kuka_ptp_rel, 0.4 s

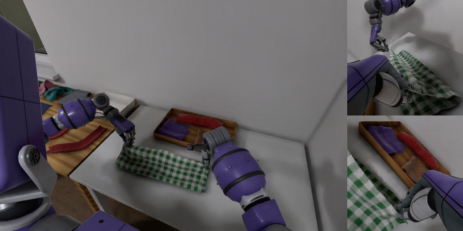R joints 95 57 -61 104 65 -72 25, 556 -232 863, -13 -4 -99, 94 31 -14, 0, tips 13 40 125, 23 49 125, 5 50 125, -10 43 55. L joints 94 43 -58 80 113 -79 -63, 524 126 861, -11 -20 -97, 5 98 -20, 0, tips 15 -40 125, 23 -50 125, 8 -49 127, -10 -43 56. Torso joints 343. Base. Camera 84 -318 1468, 71 34 -61, 41 -91 -3

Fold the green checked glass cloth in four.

R: PTP_REL {A1 -0.37, A2 -3.79, A3 -1.00, A4 -5.87, A5 -1.21, A6 0.41, A7 -1.08}
L: PTP_REL {A1 0.05, A2 -3.35, A3 -0.76, A4 -7.30, A5 -0.51, A6 -1.89, A7 -2.75}
